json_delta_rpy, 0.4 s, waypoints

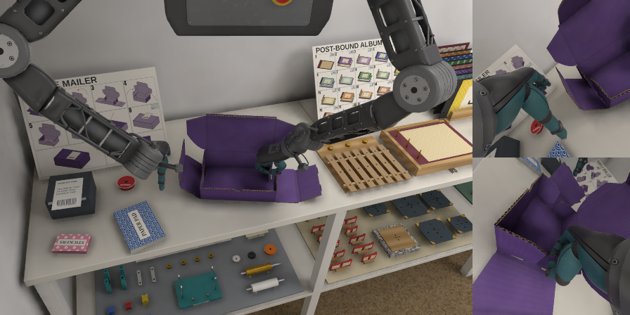R 54 -100 29, 23 -6 -97, 26 97 0, 0, tips 16 34 107, 20 48 107, 7 46 61, -10 43 56. L -12 218 120, 23 -1 -97, -97 6 -23, 96, tips 15 12 123, 21 -106 124, 4 -106 126, -13 -105 122. Base. Camera -860 83 908, 75 -6 -66, -6 -100 3

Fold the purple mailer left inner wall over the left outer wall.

{"right": {"position": {"x": 2.6, "y": -1.2, "z": 1.1}, "rotation": {"roll": 0.7, "pitch": 1.2, "yaw": 0.1}, "thumb": {"thumb_x": 2.2, "thumb_y": 9.0, "thumb_z": -5.0}, "index": {"index_x": 1.0, "index_y": -5.0, "index_z": -4.0}, "middle": {"middle_x": -0.7, "middle_y": -0.2, "middle_z": 3.8}, "ring": {"ring_x": 0.0, "ring_y": 0.0, "ring_z": -0.1}}, "left": {"position": {"x": 9.3, "y": -22.0, "z": -22.1}, "rotation": {"roll": -0.1, "pitch": 0.1, "yaw": -0.5}, "thumb": {"thumb_x": 0.0, "thumb_y": 0.2, "thumb_z": 0.5}, "index": {"index_x": 0.1, "index_y": 0.0, "index_z": 0.2}, "middle": {"middle_x": 0.0, "middle_y": -0.6, "middle_z": 0.0}, "ring": {"ring_x": -0.2, "ring_y": -1.2, "ring_z": -0.3}}, "base": {"forward": -0.1, "left": 0.0, "turn_left": 0.0}}
